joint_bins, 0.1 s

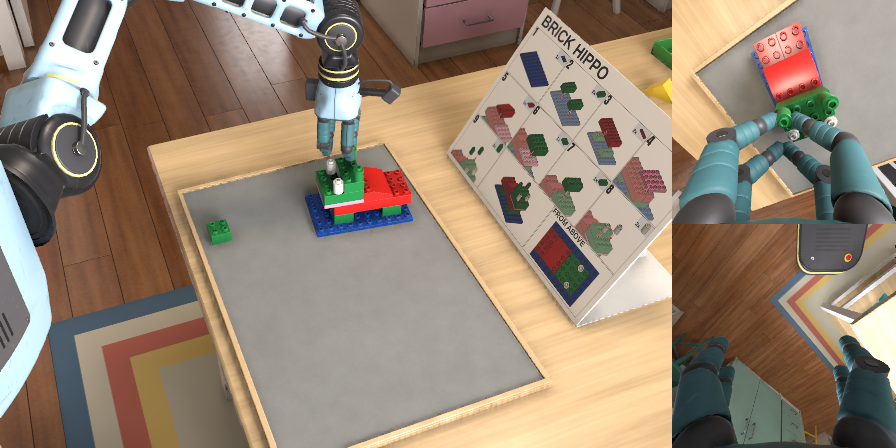R joints -14 133 28 97 132 -92 -66, 412 -324 346, 0 0 -100, 0 100 0, 112, tips 19 -66 131, 19 66 131, -19 66 131, -19 -66 131. L joints 27 119 -57 92 -63 65 -104, 266 627 121, 0 1 -100, 18 -98 -1, 8, tips 19 12 129, 19 -12 130, -19 -5 130, -19 4 130. Torso joints 580. Base. Camera 584 -305 913, -23 68 -70, 94 33 0

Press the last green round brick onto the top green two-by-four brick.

128 128 128 128 128 128 128 255 128 128 128 128 128 128 128 128 128 128 128 128 128 128 128 128 128 128 128 0 128 128 128 128 128 128 128 128 128 128 128 128 128 128 128 128
